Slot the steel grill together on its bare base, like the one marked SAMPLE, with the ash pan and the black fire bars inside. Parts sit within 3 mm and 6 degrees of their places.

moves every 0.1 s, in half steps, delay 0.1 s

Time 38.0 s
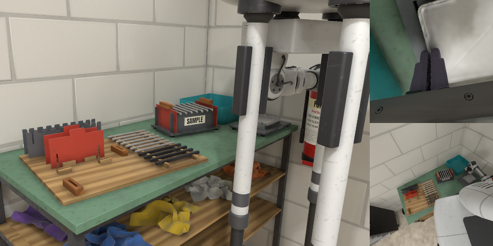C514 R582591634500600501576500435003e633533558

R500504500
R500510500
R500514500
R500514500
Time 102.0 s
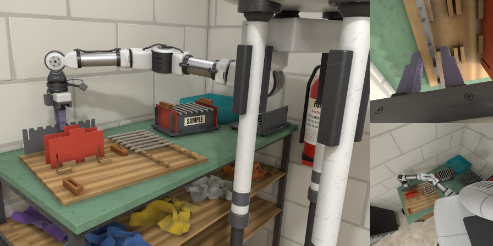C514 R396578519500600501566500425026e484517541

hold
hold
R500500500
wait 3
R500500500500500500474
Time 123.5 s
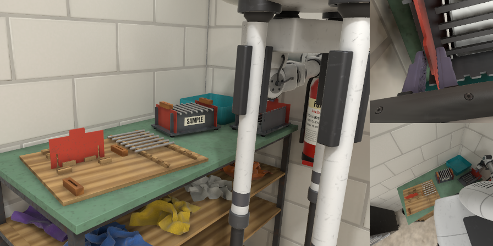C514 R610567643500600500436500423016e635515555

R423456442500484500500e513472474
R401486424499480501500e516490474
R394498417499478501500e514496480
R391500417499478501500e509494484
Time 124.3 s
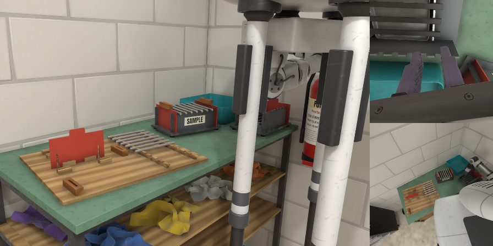C514 R573561614500600501459501409026e638510550

R391502417499478501500e477490528
R391500417499476501500e471492536
R393502418499476501500e465492544
R393502418499478501500e452486551
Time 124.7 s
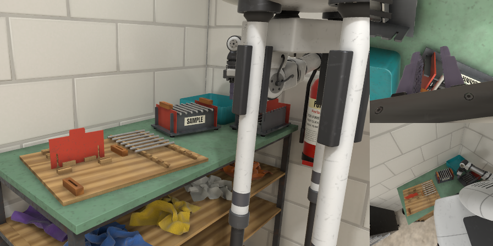C514 R549561595500600501476501403026e632508557

R393502418499478501500e441484557
R391500417499478501500e430486563
R393502418499478501500e417484565
R393502418499478501500e404478564
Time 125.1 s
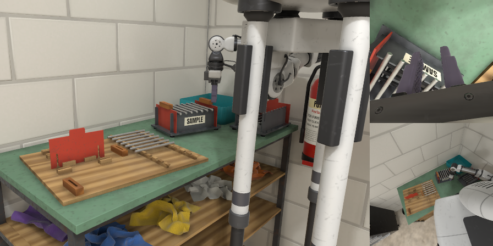C514 R530561580500600501489501401026e622505566

R393500418500476500500
R393500418500476500500
R393500418499478501500e374484552
R394502420499478501500e368482541
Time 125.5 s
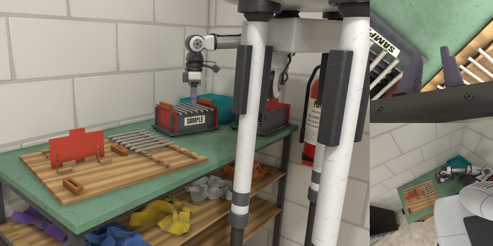C514 R508561563500600501506501400026e601501579

R394500420499478501500e361482531
R393500418499478501500e356486522
R393502418499478501500e355496512
R393502418500478500500e349528509
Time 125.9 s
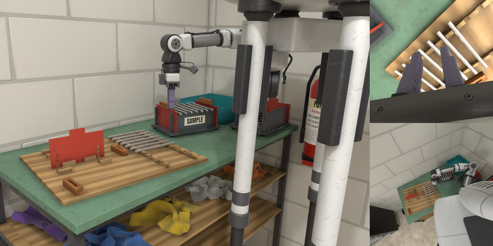C514 R484562544500600500523500403026e565497586

R394500417500478500500
R394500417499476501500
R394500420500476503500
R394500420500478503500e371504453
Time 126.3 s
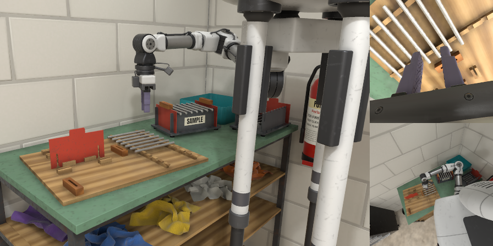C514 R466562529500600500537500407026e541501584

R393502418500478500500e375502443
R393502418500478500500e382504436
R393500418500478503500e389510429
R393500421500478503500e397512423
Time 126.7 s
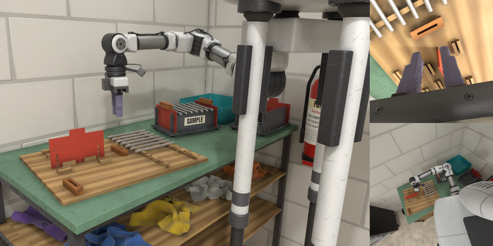C514 R444562511501600500551500414026e515502573

R393500421499476501500e402514414
R403502428500478500500e415514415
R420502442500482503500e435516428
R449500463500488503500e460508452
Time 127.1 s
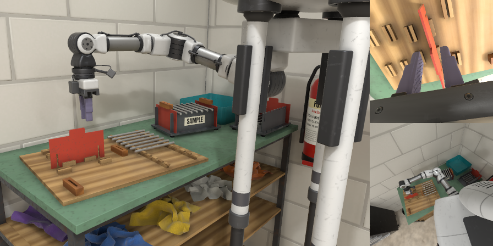C514 R422563494501600500565500424026e492506552

R477500487
hold
hold
hold
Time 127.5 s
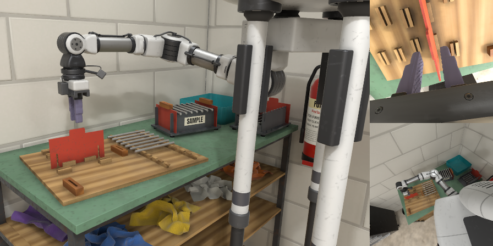C514 R420563492500600500566500425026e490506549

hold
R499516501
R499534501
R499546501
R499548501
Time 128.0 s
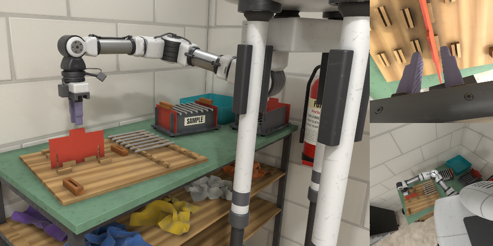C514 R419566492500600500566500425026e490508549

R499550501e497522503
R500550500e497516500
R501540499e497514500
R500530500
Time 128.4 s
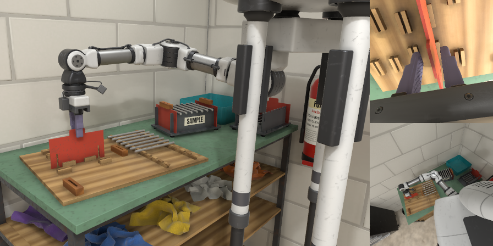C514 R419577492500600500566500425026e489513550

R500516500
hold
hold
hold
